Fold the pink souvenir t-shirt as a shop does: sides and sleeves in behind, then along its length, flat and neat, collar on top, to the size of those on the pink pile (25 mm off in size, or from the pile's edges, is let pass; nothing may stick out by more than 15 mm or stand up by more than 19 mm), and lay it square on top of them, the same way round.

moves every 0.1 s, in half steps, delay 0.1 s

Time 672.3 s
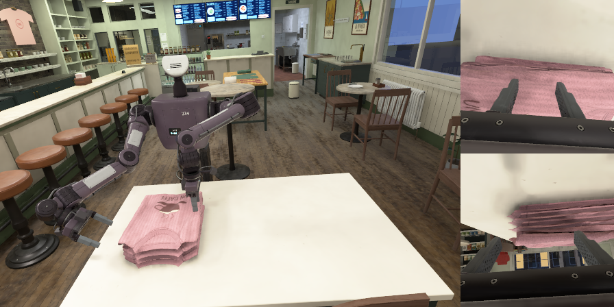C525 R372665442582557501499500600108e374626519 L455662473500600500501500400055e514568513

L501512503
hold
hold
L499500504
L499504504500502500500
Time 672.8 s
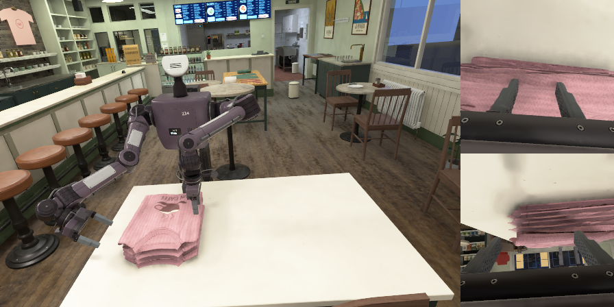C525 R372665442582557501499500600108e374626519 L456665473499600500502500400055e514570512

L499508502
L499510502
L499510502
L499510502
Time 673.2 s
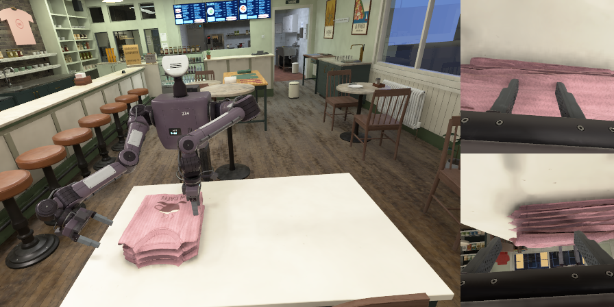C525 R373665442582557501498500600108e374626519 L455666473500600500501500400055e514571512

L499510502
L499508504
L499508504
L499510502
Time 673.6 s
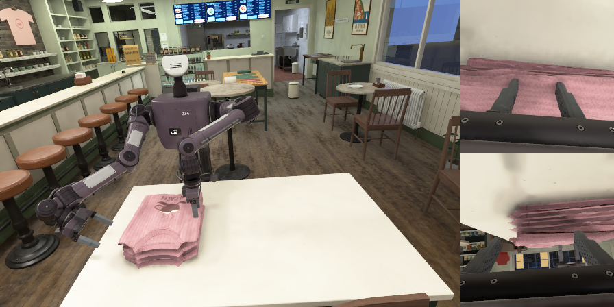C525 R373665442582557501499500600108e374626519 L455669473499600500501500400055e513572511

L499512502
L499512502
L499510502
L499512504
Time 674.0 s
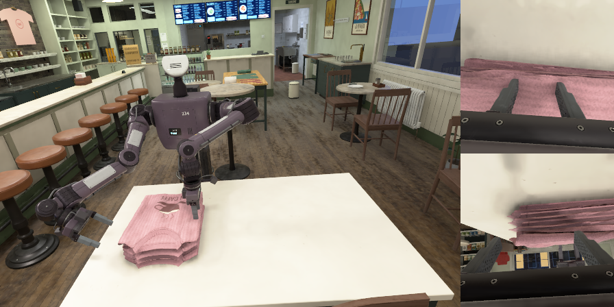C525 R373665442582557501499500600108e374626519 L455671473500600500501500400055e513573511

L499514504
L499498502
hold
hold
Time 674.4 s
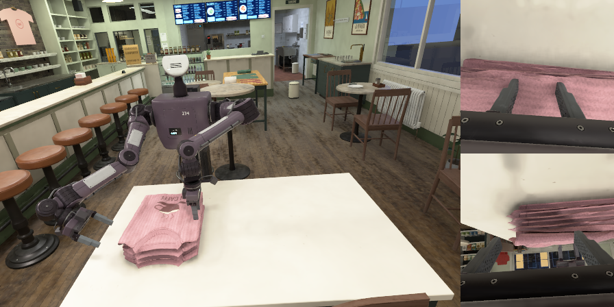C525 R373665442582557501498500600108e374626519 L455671473500600500501500400055e513574511

hold
hold
hold
hold
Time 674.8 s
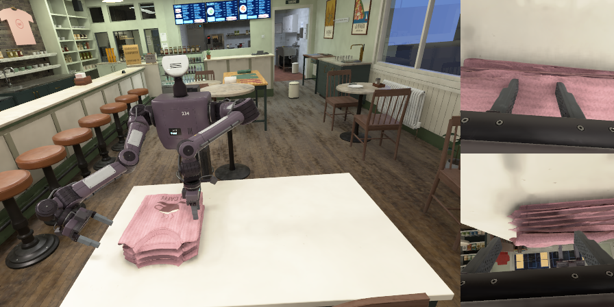C525 R373665442582557501499500600108e374626519 L455671473500600500501500400055e513574511

L499504504
L501506504
hold
L499506504
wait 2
L499508502
hold
L501506504
hold
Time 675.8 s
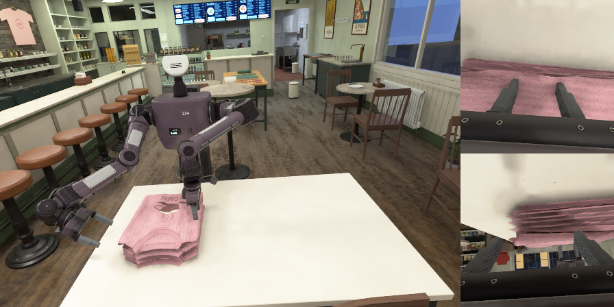C525 R373665442582557501498500600108e374626519 L455672473500600500501500400055e513574510

L499506502501500498500
hold
hold
hold
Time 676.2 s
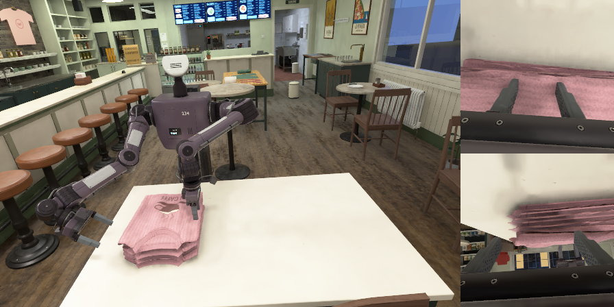C525 R373665442582557501499500600108e374626519 L454672473500600500501500400055e512574510

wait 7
L501500504
L501492504
L501480503
L499468502500500500510
L497464501
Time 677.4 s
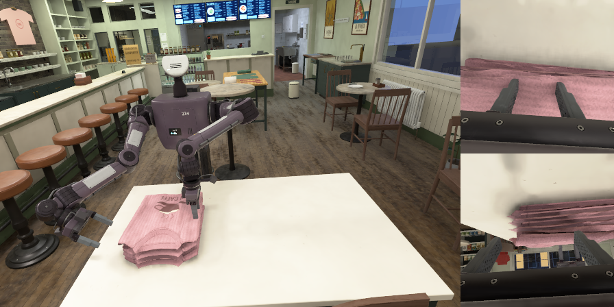C525 R372665442582557501499500600108e374626519 L455670473500600500501500400055e512573511

L496466499499500502525
L491470489
L485474480500500500538
L479478474
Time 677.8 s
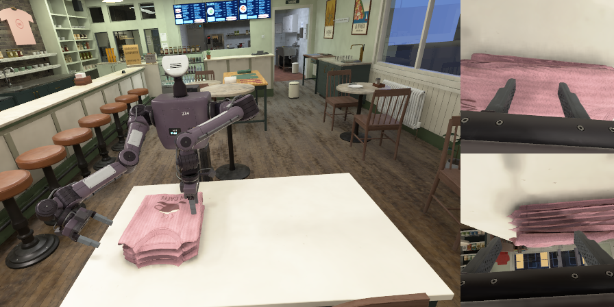C525 R373665442582557501499500600108e374626519 L453662471500600500501500400070e512570512

L478480472500500500515
L483486475
L489492484
L496496494
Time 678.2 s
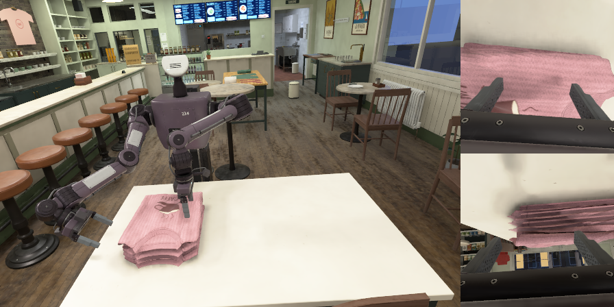C525 R372665442582557501499500600108e374626519 L449658465500600500501500400099e505569510

hold
hold
L501500509500500500496
L503502516500500500487
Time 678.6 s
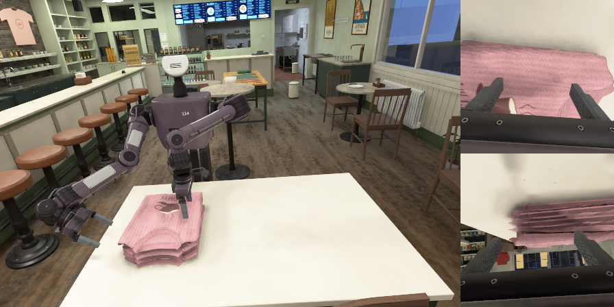C525 R372665442582557501499500600108e374626519 L448658464500600500501500400099e504569510

L506504527
L509506537500500500475e519496506
L510506546
L511506550500500500470
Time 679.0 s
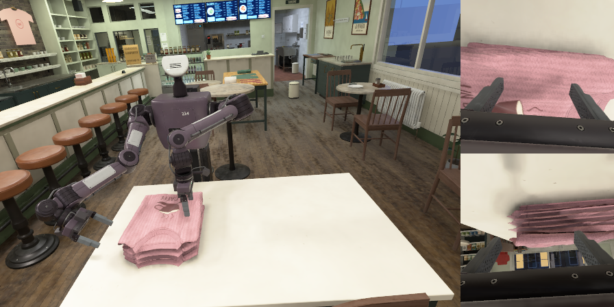C525 R372665442582557501498500600108e374626519 L449659469500600500501500400091e508568511

L512508552
L510508552500500500487
L510508552
L510508552500500500488
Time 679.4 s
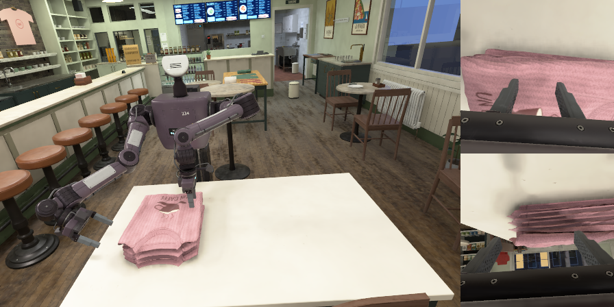C525 R373665442582557501498500600108e374626519 L451661480500600500501500400049e514569513

L510508552
L510508552500500500490
L510506547e515500507
L508506540500500500497e511498506
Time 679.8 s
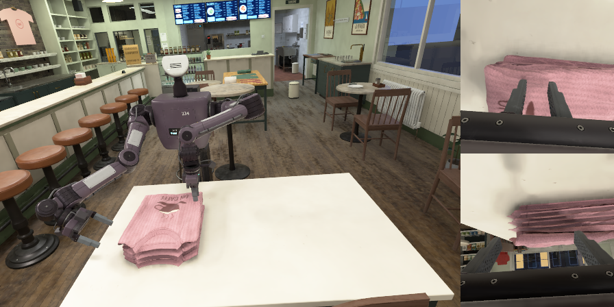C525 R373665442582557501498500600108e374626519 L453663491500600499501499400027e520570515

L507504530e505496504
L504502520e499492502
hold
L501500504
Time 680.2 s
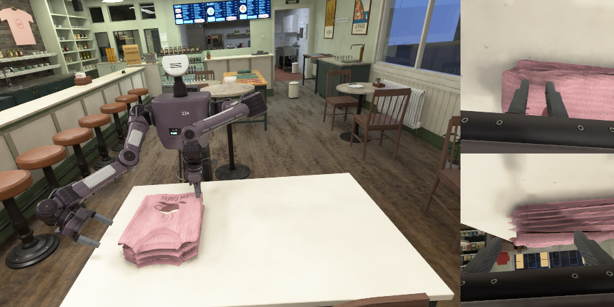C525 R373665442582557501498500600108e374626519 L455664498500600499501499400024e522568516

hold
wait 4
L500498500
hold
hold
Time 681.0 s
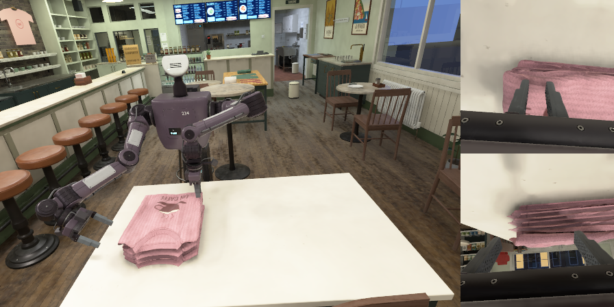C525 R373665442582557501499500600108e374626519 L455664498500600500501500400024e521568516

hold
L499502502
L499506504502500501500
L499510504
L499510504
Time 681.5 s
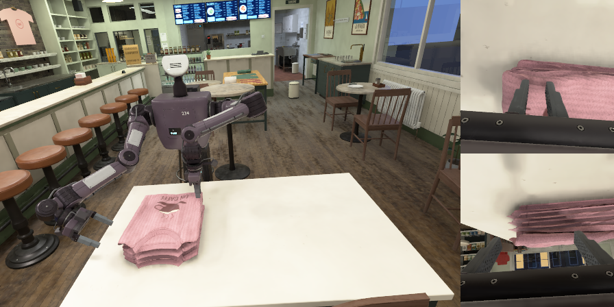C525 R373665442582557501499500600108e374626519 L454665498500600500501500400024e521569516

L501510503
L501510503
L499510502
L499510502
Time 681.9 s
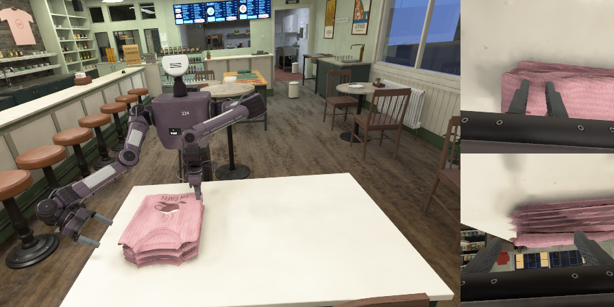C525 R373665442582557501499500600108e374626519 L454667498500600501501501400024e521570515

L499510502
L499512502
L501512503
L501510503
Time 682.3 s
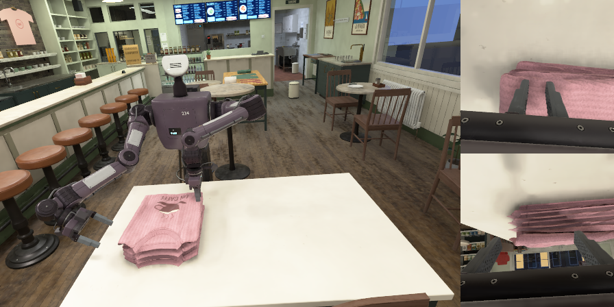C525 R373665442582557501499500600108e374626519 L454670498500600500501500400024e520572514

L499510502
L499510502
L501512503
L501498503
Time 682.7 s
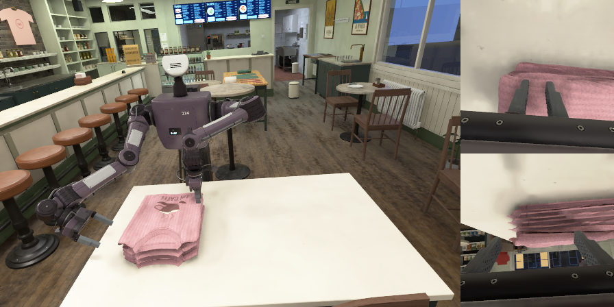C525 R373665442582557501498500600108e374625519 L454672498500600500501500400024e520573514

hold
hold
hold
hold
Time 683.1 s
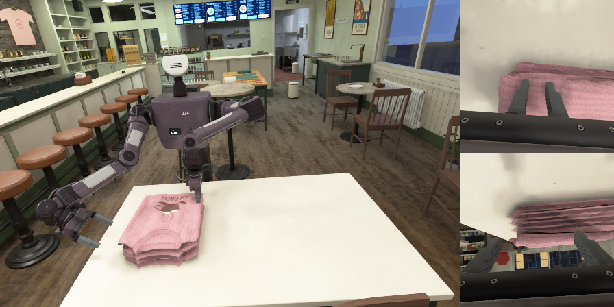C525 R372665442582557501499500600108e374625519 L454671498500600501501501400024e520573514

hold
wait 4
L499504502
hold
L501504503
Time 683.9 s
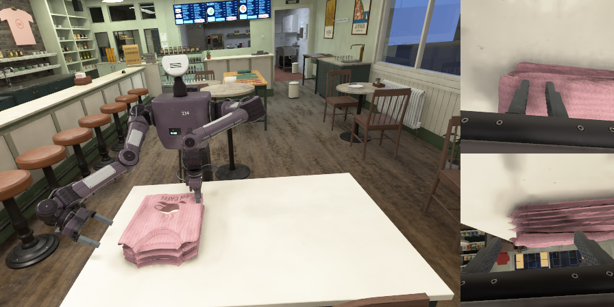C525 R373665442582557501498500600108e374626519 L454671498500600500501500400024e520573514

hold
L501506503
hold
L501504503
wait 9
L501496503
L501486503
L499474502
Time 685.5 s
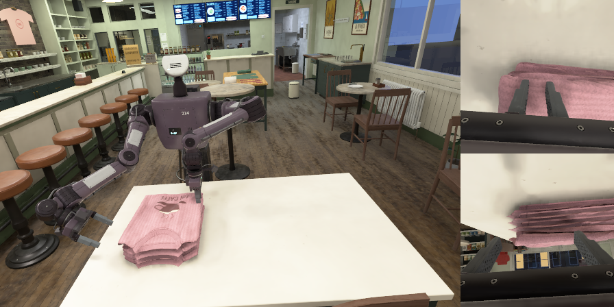C525 R373665442582557501499500600108e374625519 L454671498500600500501500400024e520573514

L499464502500500500503
L501466498
L501474492500500500507
L498480480
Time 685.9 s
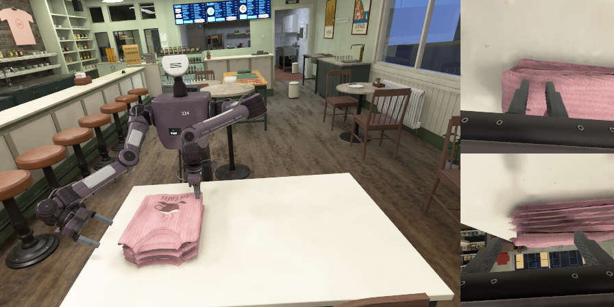C525 R373665442582557501499500600108e374626519 L454665497500600501501501400025e521570515

L497484472498500499503
L496484461
L497486451500500500503
L497488440e470492490
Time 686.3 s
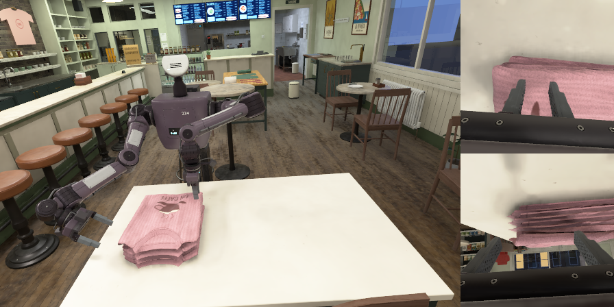C525 R373665442582557501499500600108e374626519 L453661491500600500501500400034e519568515

L497490432500500500504
L497490421
L496494417498500499500
L495496420
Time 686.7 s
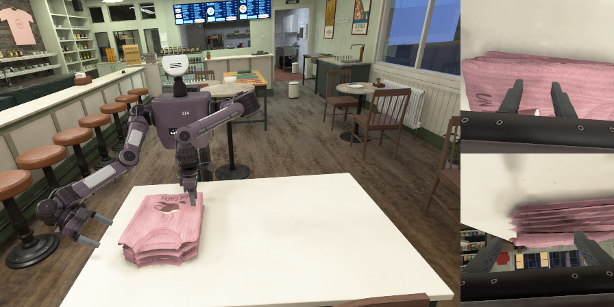C525 R373665442582557501499500600108e374626519 L452659475500600501501501400041e513567513

L495498431498500499503
L497498451
L500498468
L501498485
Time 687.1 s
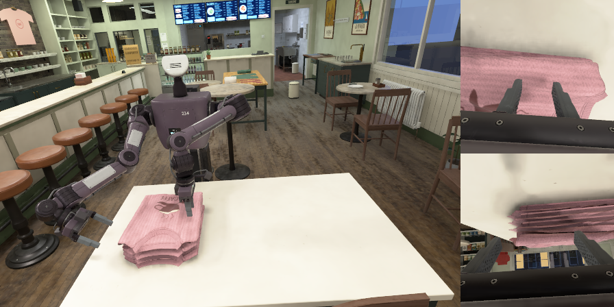C525 R372665442582557501499500600108e374626519 L451659460500600500501500400044e504569510

L501498498500500500500
hold
hold
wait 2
L500500494
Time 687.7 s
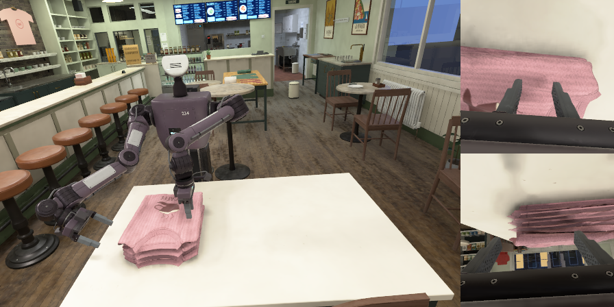C525 R373665442582557501498500600108e374626519 L451659458500600500501500400044e502569509

L499502485
L498504474
L496504467e460508493
L497504463e456508494
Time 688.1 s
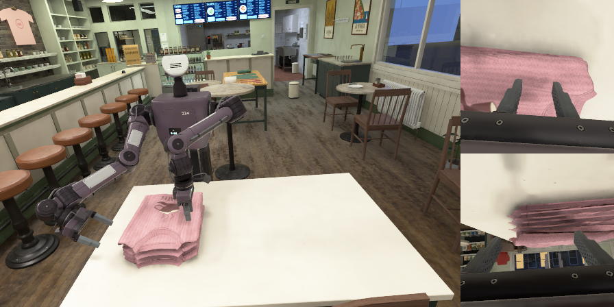C525 R373665442582557501499500600108e374626519 L451659454500600500501500400044e499570508

L497502463
L499502472
L500502481497500501500
L501500492
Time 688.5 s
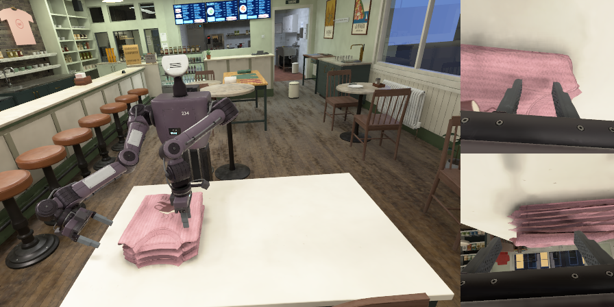C525 R372665442582557501499500600108e374626520 L450660446501600500501500400044e490572507

hold
L501498504500500500500
hold
hold
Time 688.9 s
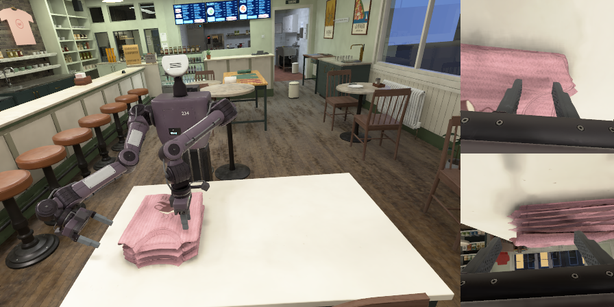C525 R373665442582557501499500600108e374626520 L450660444500600500501500400044e490572507

hold
hold
L505500504
hold
L503500505
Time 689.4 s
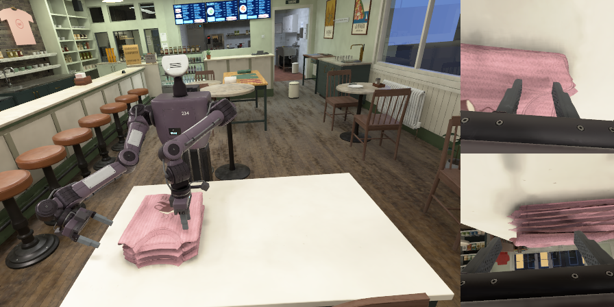C525 R372665442582557501499500600108e374626520 L450660444500600500501500400044e490572507

hold
hold
hold
L501506503
L498514499
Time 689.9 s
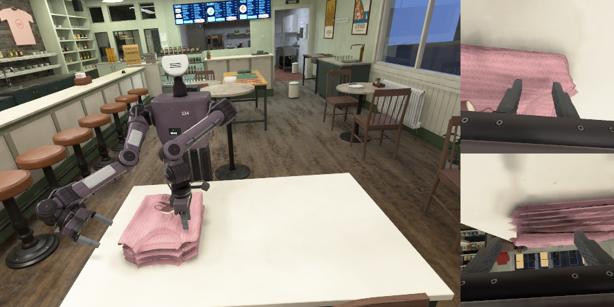C525 R372665442582557501499500600108e374626520 L450661445500600500501500400044e490572507

L497518497
L498518499
L499510502
hold
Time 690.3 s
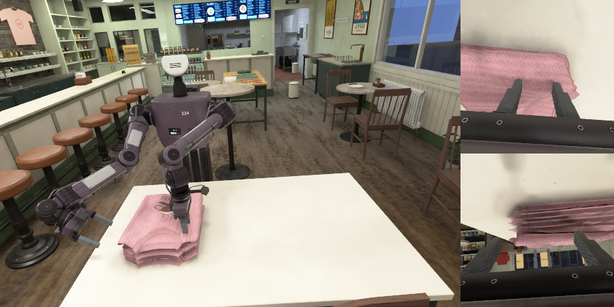C525 R372665442582557501499500600108e374626520 L449665444500600500501500400044e488575506

hold
hold
L501502503
L501506503502498501500
L501510504
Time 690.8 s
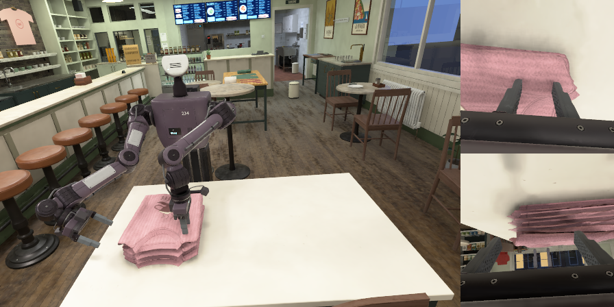C525 R372665442582557501498500600108e374626520 L449665443500600500501500400044e488575506

L499510504
L499508504
L499508504
L499510504
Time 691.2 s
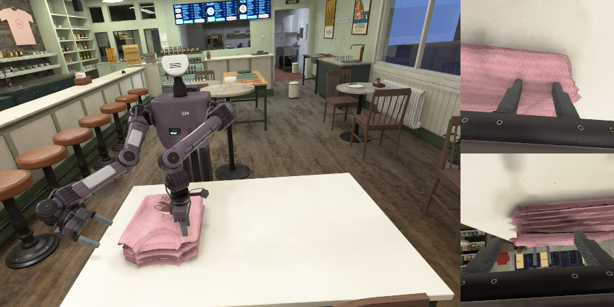C525 R372665442582557501499500600108e374626520 L448667443500600501502501400044e487577506

L499510504
L499510504
L499510504
L499510504
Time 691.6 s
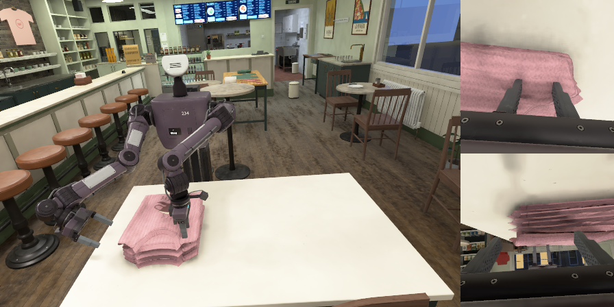C525 R372665442582557501499500600108e374626520 L448670443500600501501501400044e486578506

L499512504
L501514504
L501514503
L501498503
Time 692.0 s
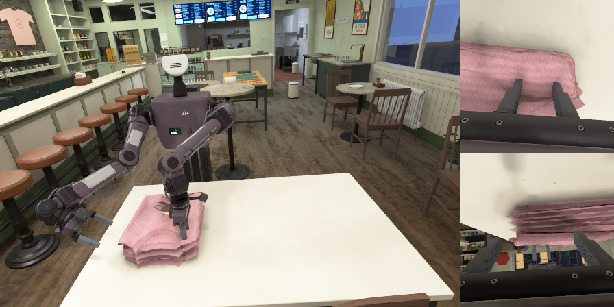C525 R372665442582557501498500600108e374625520 L447671443500600500502500400044e485580505

hold
hold
hold
hold
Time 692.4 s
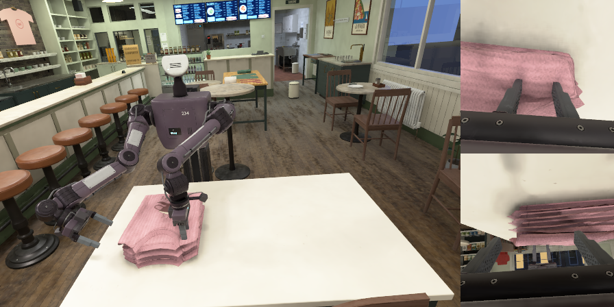C525 R372665442582557501499500600108e374625519 L447671443500600501501501400044e485580505

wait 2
L501504504
L503506505
L503508505
hold
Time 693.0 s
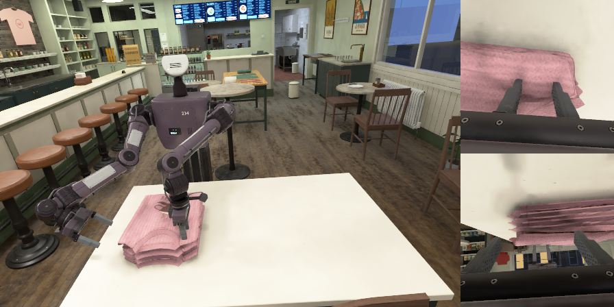C525 R372665442582557501499500600108e374625519 L447671443500600500501500400044e485580505

L501508504
hold
hold
L503510505
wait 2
R501498503500500500496 L501502504
R501498503500500500492 L501496504
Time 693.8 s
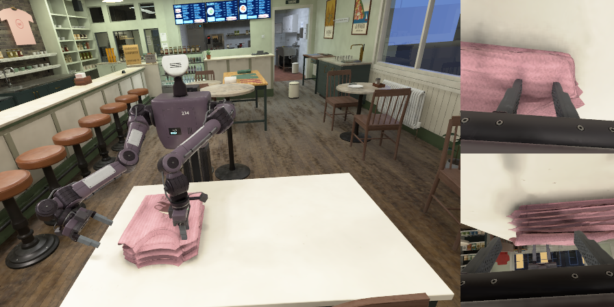C525 R372665442582557501499500600108e374625519 L447671443500600500501500400044e485580505

L501484504
R503498503500500500488 L503472505500500500503
L503466505499500504500
R503496505500500500496 L504470506499500508513
